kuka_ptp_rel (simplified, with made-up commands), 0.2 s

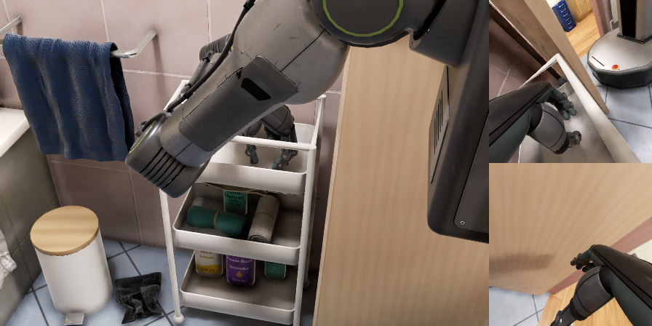R joints -7 41 134 30 -83 26, 447 -407 678, 0 0 -100, 100 0 0, 114, tips 18 -13 147, 25 124 148, 5 125 149, -15 125 145, -33 123 122. L joints 9 39 86 71 -94 -85, 478 456 552, -1 8 -100, -3 100 8, 32, tips 18 -31 148, 28 -80 149, 8 -81 149, -12 -48 79, -26 -46 71. Torso joints 578. Camera -431 242 1254, 76 22 -61, 28 -96 0

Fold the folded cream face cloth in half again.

L: PTP_REL {A1 -0.03, A2 -0.51, A3 -0.78, A4 -0.55, A5 0.33, A6 -0.75}
L: GRIP(32.2)
